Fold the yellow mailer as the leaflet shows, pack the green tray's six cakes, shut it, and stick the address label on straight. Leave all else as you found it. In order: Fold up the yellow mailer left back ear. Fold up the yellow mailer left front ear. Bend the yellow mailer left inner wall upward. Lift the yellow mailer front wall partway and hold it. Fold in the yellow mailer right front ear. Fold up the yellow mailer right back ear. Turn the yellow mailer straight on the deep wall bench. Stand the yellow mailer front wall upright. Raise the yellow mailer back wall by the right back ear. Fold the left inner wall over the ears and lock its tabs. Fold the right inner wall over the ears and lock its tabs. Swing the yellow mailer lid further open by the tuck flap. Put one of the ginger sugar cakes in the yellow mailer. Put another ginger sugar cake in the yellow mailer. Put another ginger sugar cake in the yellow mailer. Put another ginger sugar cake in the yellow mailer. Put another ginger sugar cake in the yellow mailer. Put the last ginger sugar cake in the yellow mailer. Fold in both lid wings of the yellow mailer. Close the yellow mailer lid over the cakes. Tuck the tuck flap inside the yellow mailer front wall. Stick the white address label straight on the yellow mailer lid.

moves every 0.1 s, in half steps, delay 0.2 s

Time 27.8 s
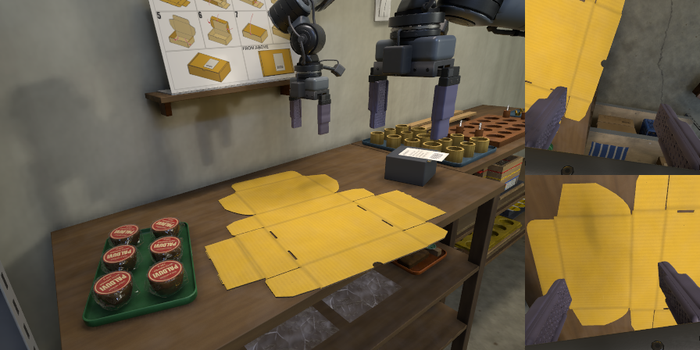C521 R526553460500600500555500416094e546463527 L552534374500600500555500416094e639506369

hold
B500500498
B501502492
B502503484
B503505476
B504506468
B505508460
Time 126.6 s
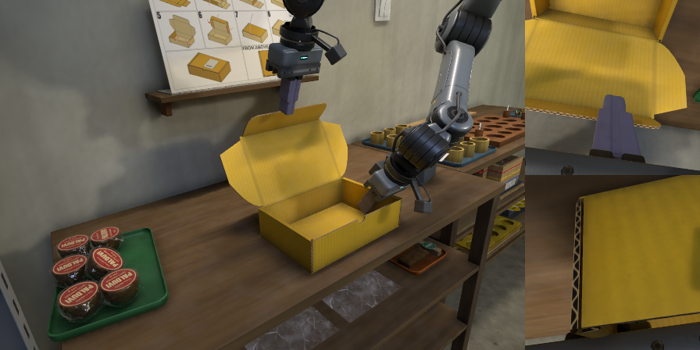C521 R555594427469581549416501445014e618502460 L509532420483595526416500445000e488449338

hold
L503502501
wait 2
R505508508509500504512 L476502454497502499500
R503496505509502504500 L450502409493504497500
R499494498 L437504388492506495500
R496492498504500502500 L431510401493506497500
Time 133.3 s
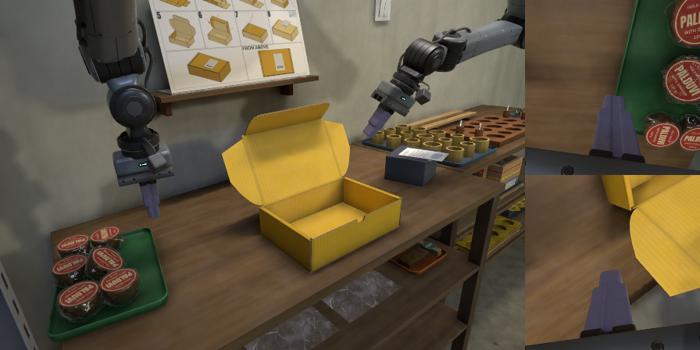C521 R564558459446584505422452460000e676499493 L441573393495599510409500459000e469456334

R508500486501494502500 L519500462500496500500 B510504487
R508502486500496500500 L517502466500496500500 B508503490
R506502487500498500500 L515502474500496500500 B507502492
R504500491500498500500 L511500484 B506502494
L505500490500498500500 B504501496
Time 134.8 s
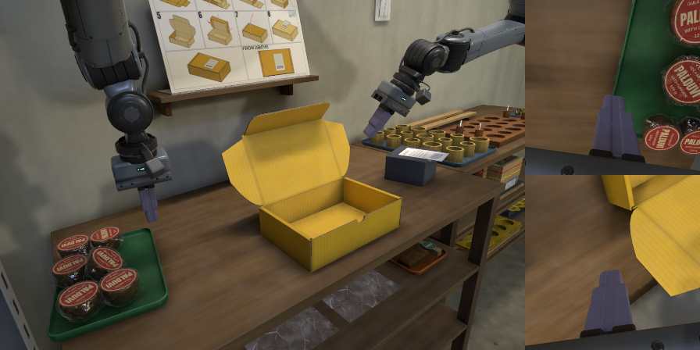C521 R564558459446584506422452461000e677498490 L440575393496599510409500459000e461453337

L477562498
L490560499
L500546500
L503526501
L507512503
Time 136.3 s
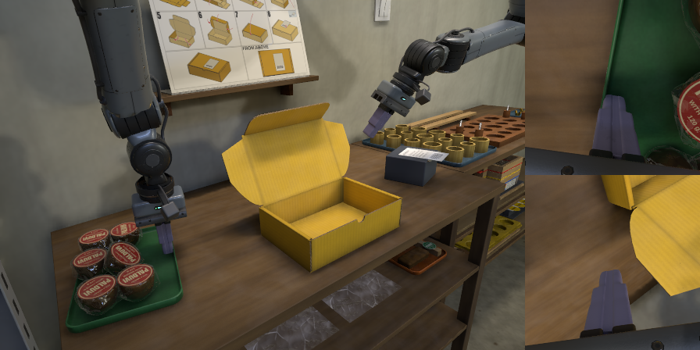C521 R564558459446584506422452461000e677498490 L444595396496599510406499466000e460465347

L529498508500506500500
L514488503
L499472498500506500540
L492450498497524499540
L494436499496546500540
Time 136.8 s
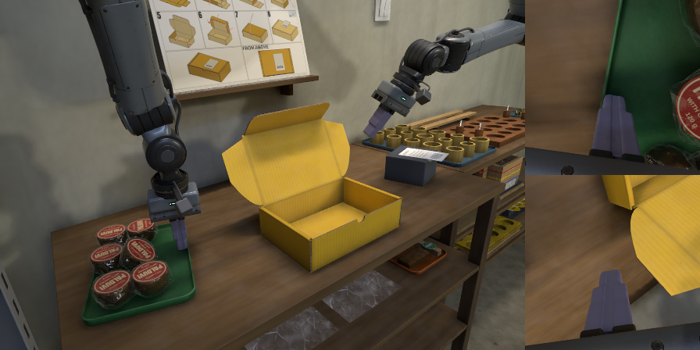C521 R565558459446584506422452461000e677498490 L450595398497599510404500471000e460464347

L492436503496554500540
L487446506494556501540
L467472518494556501540
L448496530494556501540
L441508537494556501532e484512564
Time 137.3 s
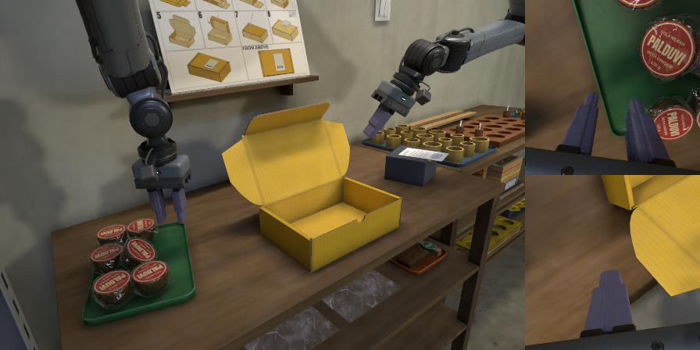C521 R564558459446584506422452461000e677498490 L447578399499600506401498516039e459456342

L438512537494556501500
L436512538494556501500
L441510534494552501500
L463506521497532502500
hold
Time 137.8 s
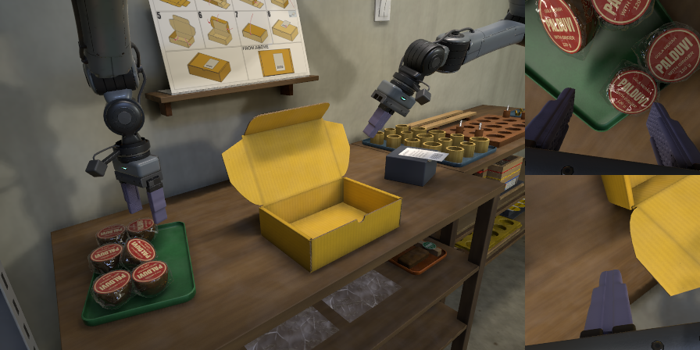C521 R564558459446584506422452461000e677498490 L432581407501600501420500560078e456459359

hold
L502500499500500500500
hold
L498504501
L495530496
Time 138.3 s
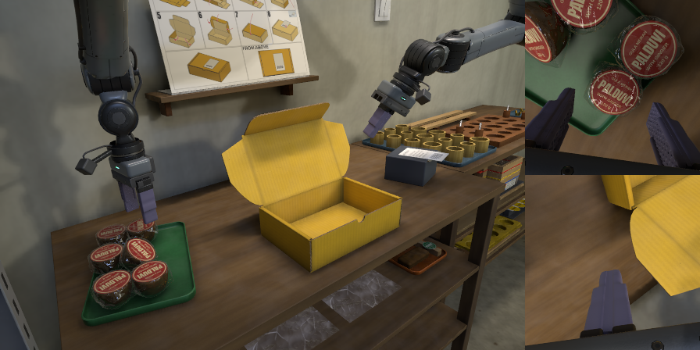C521 R564558459446584506422452461000e677498490 L427581410500600500429500571078e455460364

L493554493
L495552496
L497534499
L498518501
L500510500501500502497
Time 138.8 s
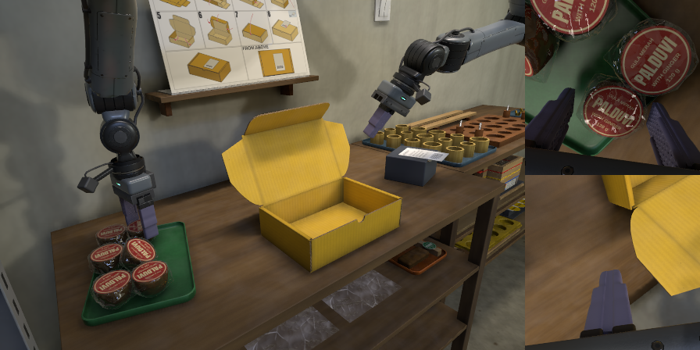C521 R565558459446584506422452461000e677498490 L426590409500600500429501571078e457466368

hold
hold
L498500501500500500497
hold
L500500500499500498497
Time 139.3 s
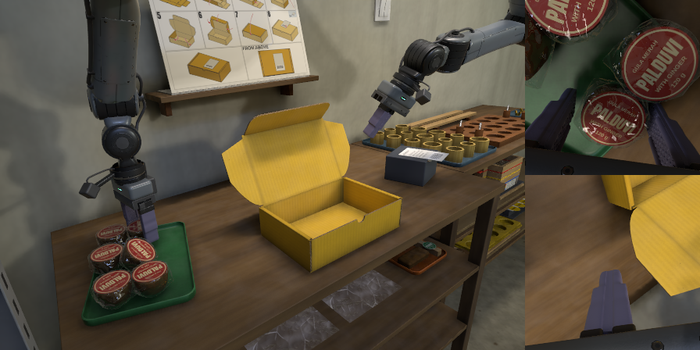C521 R564558459446584506422452461000e677498490 L426593409500600500429500571072e458468369

hold
L500500500500500500497
hold
L502500499500500500497
hold
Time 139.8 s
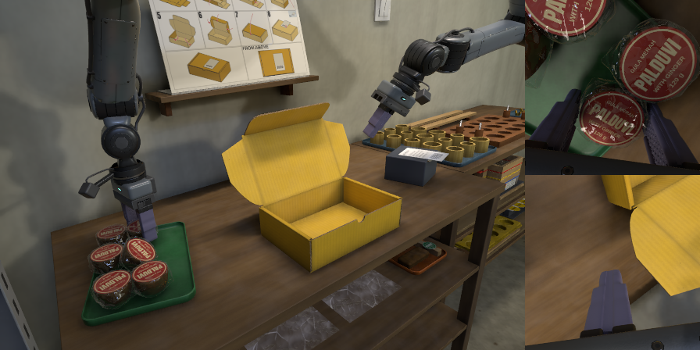C521 R564558459446584506422452461000e677498490 L426593409500600500429500571066e458468370

L500500500500500500497
hold
L500500500500500500497
hold
L500500500500500500497
L500492500
L500448500500500500497
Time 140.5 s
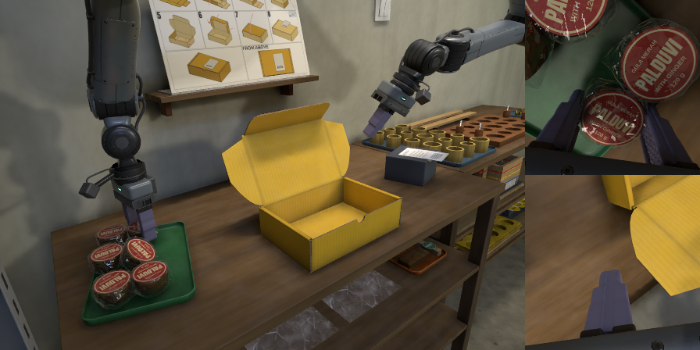C521 R564558459446584506422452461000e677498490 L426593409500600500429500571059e458468370

L503406498500498500500e484436448
L530406488500494500500e489436434
L568434476500490500500e500456425
L598466465500486500500e508474426
L609486460500484500500e512482436
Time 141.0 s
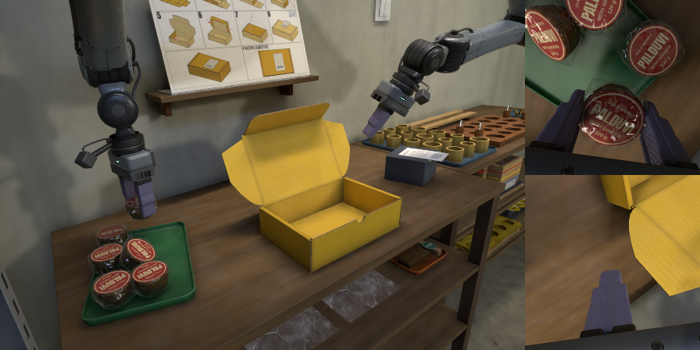C521 R564558459446584506422452461000e677498490 L431576407500600500427500569059e455458360

L614494459501484497500
L614494459501484497500
L612494460500484500500
L612494460500484500500
L615494461499482498500
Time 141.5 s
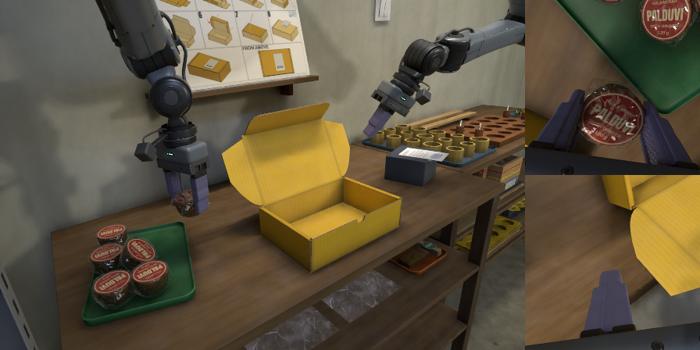C521 R564558459446584506422452461000e677498490 L461572397500600500418500557059e459453342

L615494468499482498500
L610498502500484500500
L606500537502484499500e484538564
L604502560502484499500
L600504565500484500500
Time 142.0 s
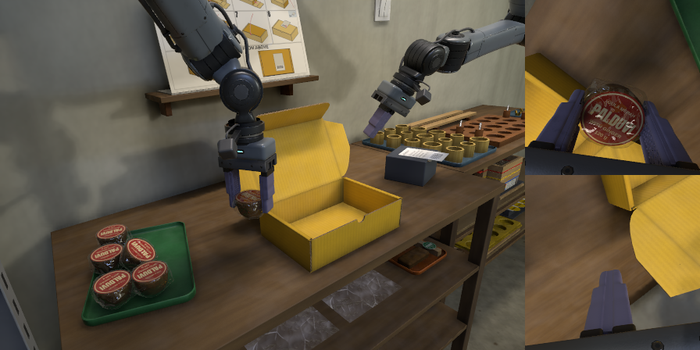C521 R564558459446584506422452461000e677498490 L492571392499600500410499543059e461455338

L602504566499482498500
L601502567499482498500e513568638
L599504568499482498500e530566642
L599504568500482500500e547564638
L602502566500482500500e560552642
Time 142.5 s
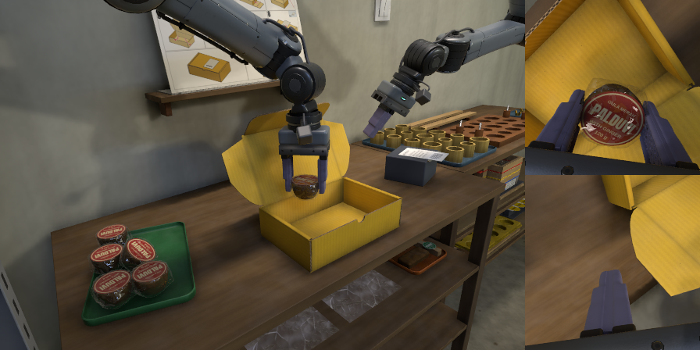C521 R564558459446584506422452461000e677499490 L520572410500600500404500528059e459472370

L595502561500484500500e562524645
L557500538500490500500e542502597
L517498513e515496535
hold
L499500498
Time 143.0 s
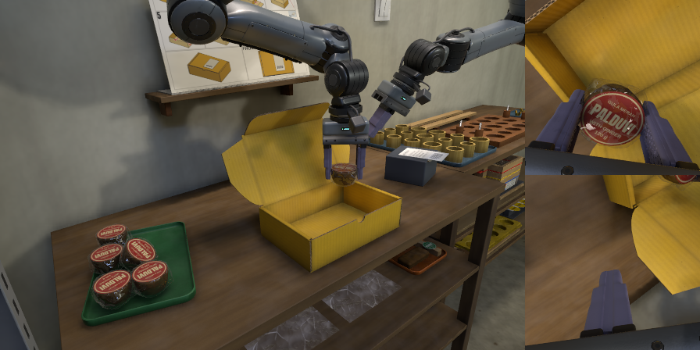C521 R565558460446584506422452461000e677499490 L541573425500600500401500516059e472482405

L501504502
L501528502
L500556500
L499568498
L500564500
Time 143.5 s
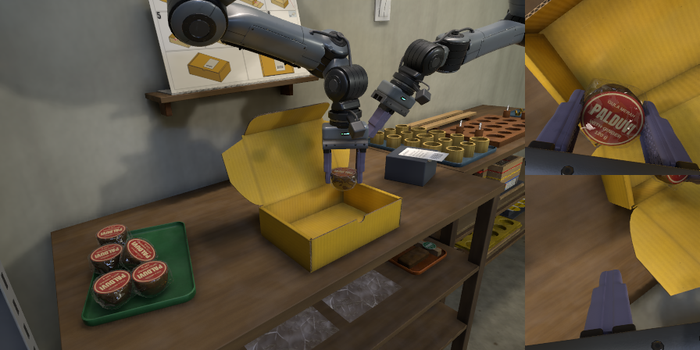C521 R564558459446584506422452461000e677499490 L541577425500600500401500516059e473483405

L500552500e510516494
L500538500e509510499
L499522503e504506500
L500512500500500500506
hold
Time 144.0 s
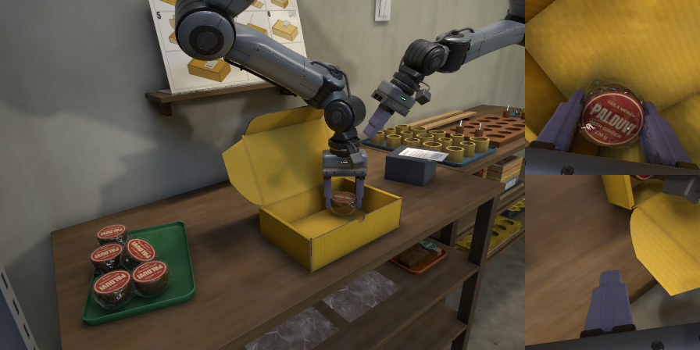C521 R564558459446584506422452461000e677499490 L541592425500600500401500516059e476489402

L500502500
hold
hold
hold
L500470500
L500436500
